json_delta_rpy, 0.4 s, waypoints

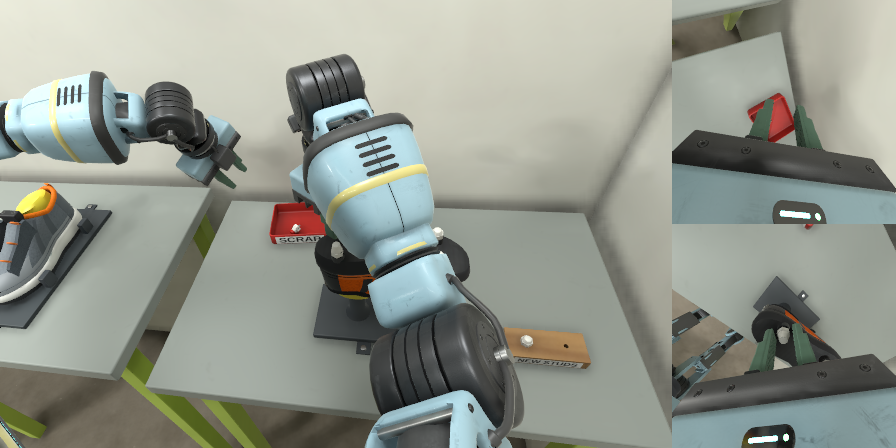R 489 63 216, 0 0 -100, 99 -15 0, 25. L 544 360 153, 41 9 -91, 91 -3 41, 30. Base. Camera 168 -192 638, 54 44 -72, 56 -82 -9

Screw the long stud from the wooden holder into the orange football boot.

{"right": {"position": {"x": -0.3, "y": 0.3, "z": -0.8}, "rotation": {"roll": 0.0, "pitch": -0.3, "yaw": 40.7}}, "left": {"position": {"x": -0.1, "y": -0.1, "z": -0.1}}}
